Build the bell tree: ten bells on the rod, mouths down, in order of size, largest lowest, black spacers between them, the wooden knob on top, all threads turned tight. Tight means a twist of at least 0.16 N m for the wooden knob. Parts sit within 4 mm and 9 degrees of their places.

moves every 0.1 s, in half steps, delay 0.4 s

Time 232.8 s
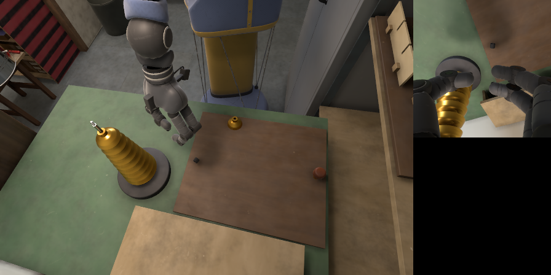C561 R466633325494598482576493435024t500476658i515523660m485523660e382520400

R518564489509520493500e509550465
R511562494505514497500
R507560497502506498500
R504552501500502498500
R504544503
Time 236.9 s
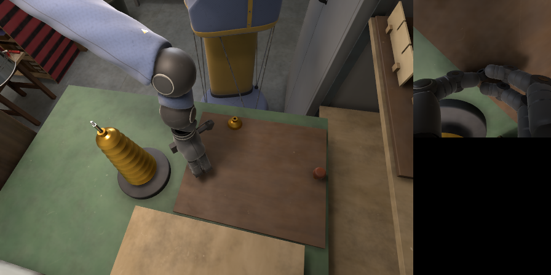C561 R473669319496600494554497416002t500485658i515513660m485507658e392542380

R506494501472484514500
R506494503472484514500
R506496503472486514500
R506496503472486514500
R506494501470484512500e524494492
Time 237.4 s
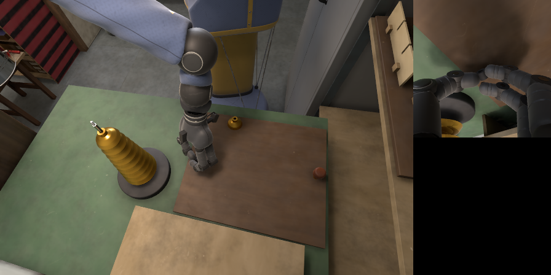C561 R474667318484593468567487427002t500485658i515513660m485506658e399535379

R506494503470484510500
R505492505470484510500
R506494503470486510500
R504500503470492510500
R503506505470498508500
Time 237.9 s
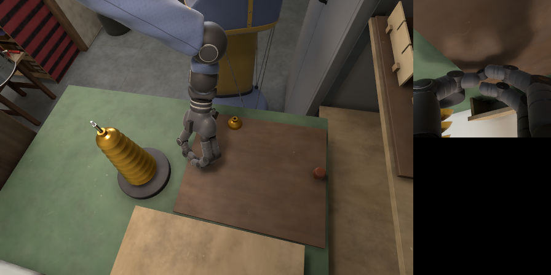C561 R475666317481579442579478443002t500485658i515513660m485506658e406532377

R505504505481500505500
R504502503i500495498
R500498502t500501499i500498499
R500496502t500499500i500501500m500501500
R502488502t500498500i500502500m500503500e493494505
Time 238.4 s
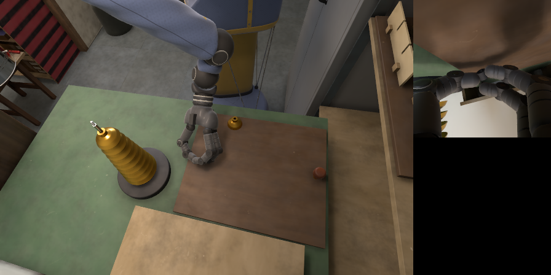C561 R476666317482560422586471457002t500485658i515513660m485506658e418533372

R504484503502500500500t500497500i500503500m500504500e486490510
R503488505510500498500t500496500i500504500m500505500e457494518
R501494504519500495500t500491500i500509499m500513501
R501496504525500494500t500494500i500506500m500512502
R501498504531498493500i500504500m500510502
